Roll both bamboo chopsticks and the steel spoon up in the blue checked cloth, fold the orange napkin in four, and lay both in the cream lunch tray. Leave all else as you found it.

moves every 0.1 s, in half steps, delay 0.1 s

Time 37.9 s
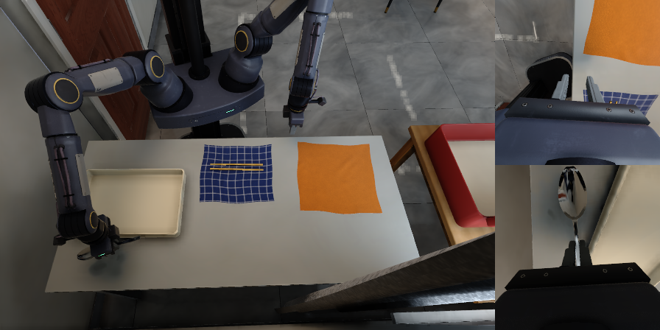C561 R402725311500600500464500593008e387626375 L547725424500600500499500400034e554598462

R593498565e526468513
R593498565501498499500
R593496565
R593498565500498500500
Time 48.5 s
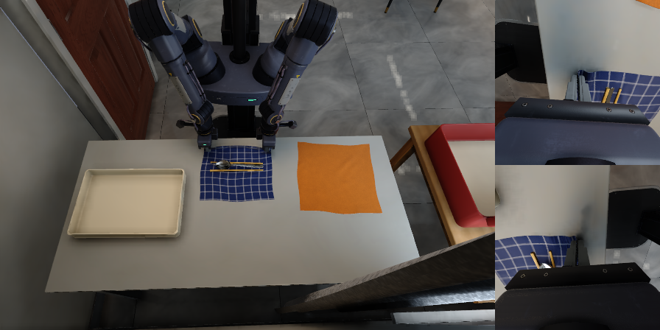C561 R464742410500600498501502600002e441609425 L523742411500600499500499400003e546608423

L500498503
hold
hold
hold
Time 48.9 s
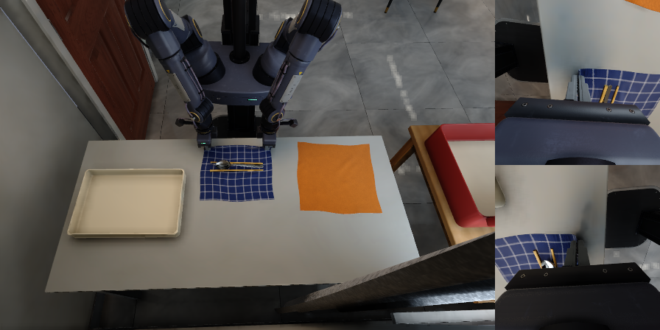C561 R464740410500600498501502600002e440608426 L523740410500600498500498400002e547607424

hold
hold
R501500501
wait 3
R499486483508500500500 L502486480510500498500
R497472462518500500500 L504472460520500499500
R496464445530500500500 L505462443530500500500
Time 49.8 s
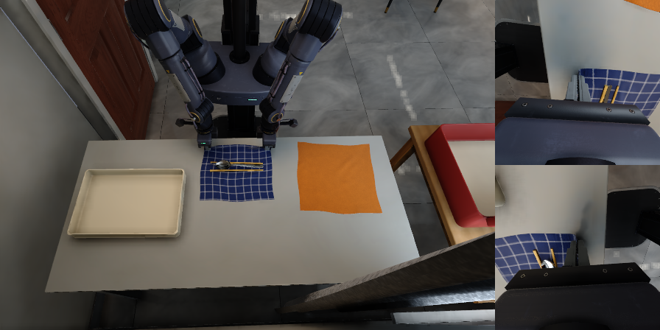C561 R464739409500600500500500600002e437609426 L523739409500600500499500400002e550608424

R498466439537500501500 L504464439535500500500
R499480435543500501500 L502480432543500501500
R498498436545500500500 L501498433545500500500
R498516442544500499500 L501516439543500501500
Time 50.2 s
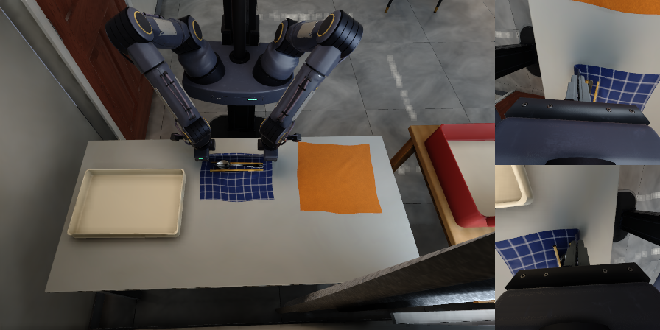C561 R464732396500597524501476597002e426618420 L524732396501597524500524403002e562617418

R497528449535500500500 L501528448534500501500
R498534460523500502500 L504534460523500499500
R499532472511500502514 L504532471511500499514
R499520486 L502520486
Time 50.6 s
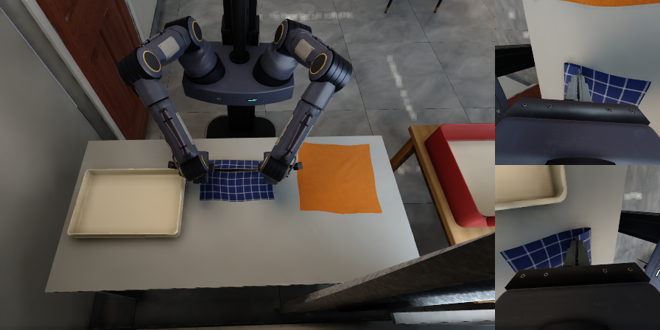C561 R463737385501587549500451587002e430637409 L524737385500588548500548412002e559636407

hold
L500498500
hold
hold
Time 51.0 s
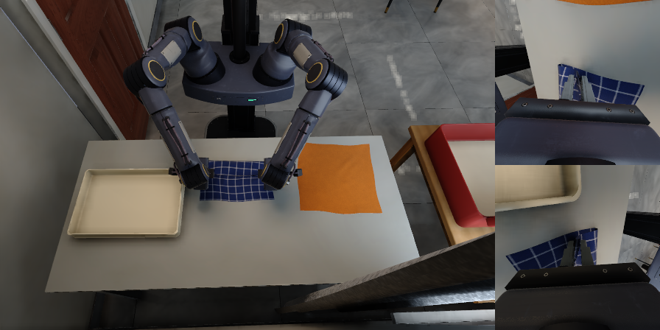C561 R463740383500587550500450587016e431641407 L524740383500587550500550413016e558640405

hold
hold
hold
hold
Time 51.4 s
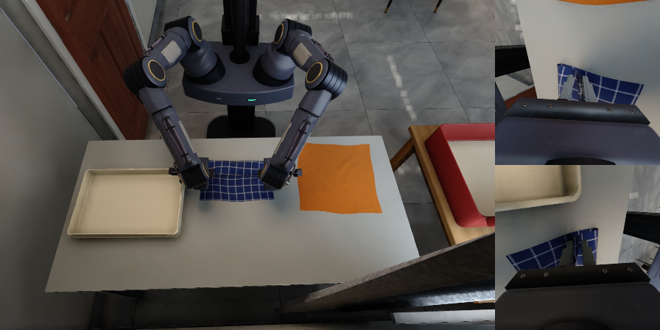C561 R463740383500587550500450587016e431641407 L524740382500587550500550413016e558640405

hold
R502488477492500500500 L499490477493500499500
R505478453482500500523 L497480452484500499523
R506470430467500500500 L496470432467500500500
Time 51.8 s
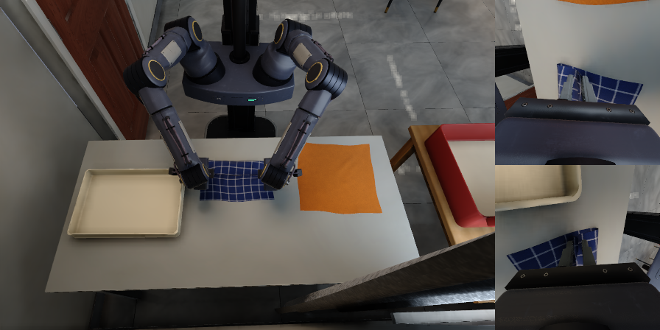C561 R463740381500588548501452588016e431641407 L524739381500588548500548412016e557640405

R504468420456500498500 L497466425455500500500
R503468422450500498500 L499466426449500500500
R499470426452500500500 L501470431452500500500
R500476443459500501500 L501478445460500499500
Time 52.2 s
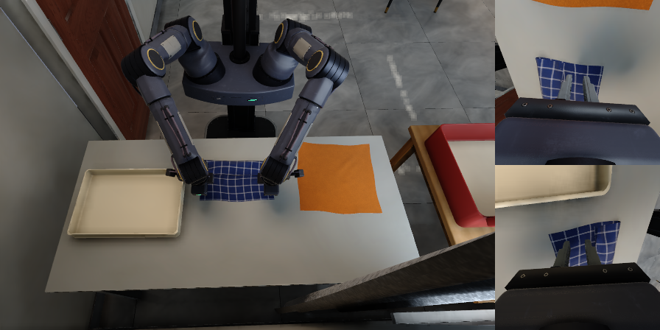C561 R464733366501598522500478598035e432633410 L523733366500598522500522402028e557631408

R501482460470500500500 L501484460470500500500
R502490480484500499500 L500490482484500499500
hold
hold
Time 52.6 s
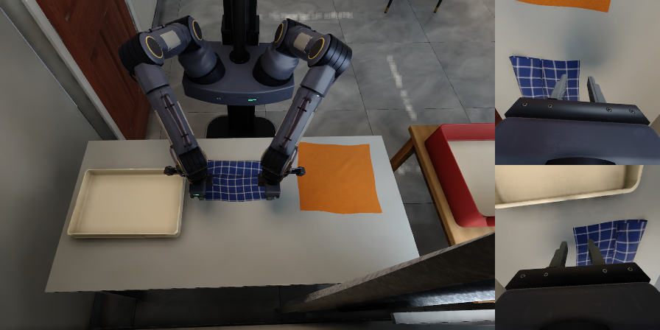C561 R464730357500600501500499600039e432627413 L523730357500600501500501400039e557626411

hold
hold
R499522504 L500522506
R499544507501500501500 L500542508501500501500
R499554507503500500500 L502554510503500500500
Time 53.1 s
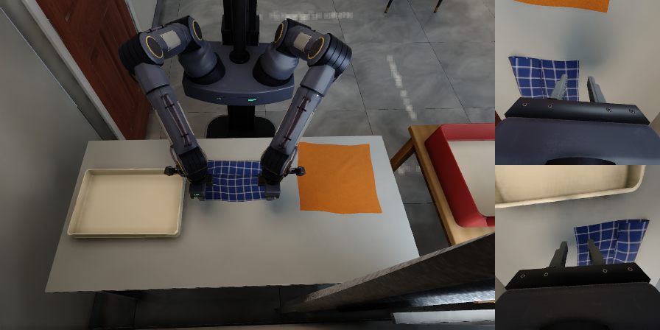C561 R464731356500600500500500600039e432628413 L523731357500600500500500400039e557626411

R500546506 L503546506
R499540504 L500540506
R500532503 L500534503
R500518503 L500520503
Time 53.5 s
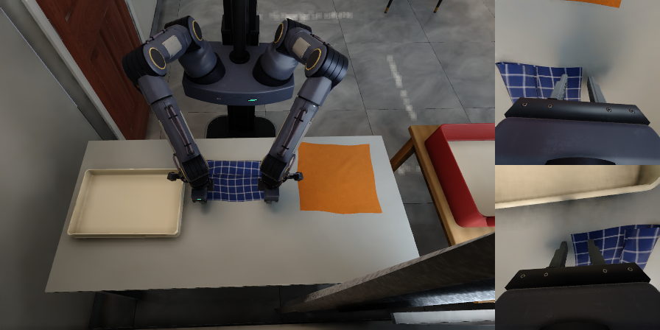C561 R464742357500600501500499600039e433634410 L524741358500600501500501400039e556632408

R500506503500500500491 L500506503500500500491
R500506506 L500504506
R500506508500500500483 L500504508500500500483
R499506510 L501504511
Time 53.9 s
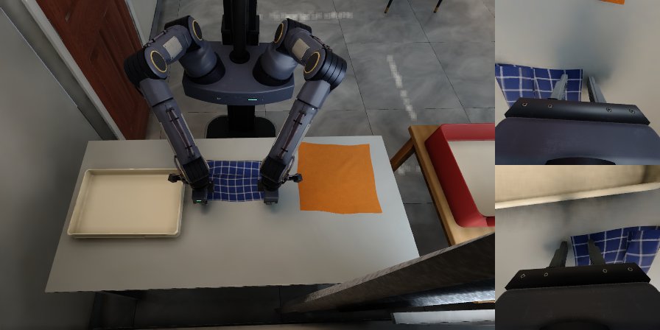C561 R464743357500600502501498600034e433635409 L523743358500600501500501400039e556633407

R499506507500500500490 L500504508500500500483
R499506510 L500504508
R499506510500500500494 L500504508500500500494
R499506513500500500494 L501504511500500500494
